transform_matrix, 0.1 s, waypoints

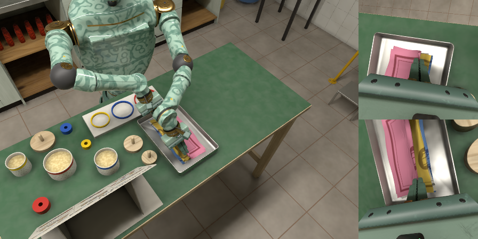R 482 33 887, 38 28 -88, 16 -96 -24, 2. L 684 63 887, 39 27 -88, 15 -96 -23, 2. Base. Camera 1190 -278 1905, -52 31 -80, 45 89 5
right matrix: 0.913 0.159 0.376 0.482 0.052 -0.959 0.279 0.033 0.405 -0.236 -0.883 0.887; gripper: 0.002
left matrix: 0.909 0.155 0.388 0.684 0.047 -0.961 0.272 0.063 0.415 -0.229 -0.881 0.887; gripper: 0.002
base: 0.000 0.000 0.000

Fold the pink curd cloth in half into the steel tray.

right matrix: 0.913 0.159 0.375 0.481 0.052 -0.959 0.278 0.031 0.404 -0.234 -0.884 0.887; gripper: 0.000
left matrix: 0.908 0.155 0.390 0.684 0.048 -0.962 0.270 0.061 0.416 -0.226 -0.881 0.887; gripper: 0.000
base: 0.000 0.000 0.001
